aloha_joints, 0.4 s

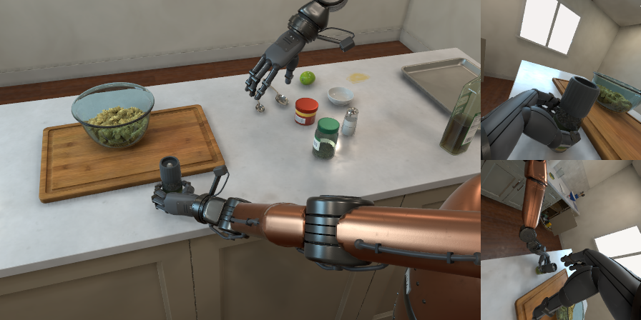R joints 40 50 46 93 -26 31 -71, 561 -155 294, 23 0 -97, 29 95 7, 81, tips 13 -10 103, 18 89 104, 3 90 105, -11 90 102. L joints 9 114 27 31 -17 -35 42, 728 5 54, 69 -64 -34, -68 -73 0, 45, tips 13 -10 104, 17 -69 105, 4 -68 105, -10 -68 102. Torso joints 382. Camera 250 555 765, 36 -66 -66, -87 -49 2
[0.152, 1.989, 0.463, 0.533, -0.294, -0.616, 0.735, 0.56, 0.013, -0.010, 0.104, 0.017, -0.069, 0.105, 0.004, -0.068, 0.105, -0.010, -0.068, 0.102, 0.695, 0.864, 0.811, 1.631, -0.458, 0.534, -1.243, 1.00, 0.013, -0.010, 0.103, 0.018, 0.089, 0.104, 0.003, 0.090, 0.105, -0.011, 0.090, 0.102, 0.382]

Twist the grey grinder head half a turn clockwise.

[0.152, 1.989, 0.462, 0.533, -0.294, -0.617, 0.734, 0.33, 0.013, -0.022, 0.104, 0.017, -0.061, 0.105, 0.004, -0.063, 0.105, -0.010, -0.063, 0.102, 0.696, 0.864, 0.812, 1.631, -0.458, 0.534, -1.244, 1.00, 0.013, -0.010, 0.103, 0.018, 0.089, 0.104, 0.003, 0.090, 0.105, -0.011, 0.090, 0.102, 0.382]
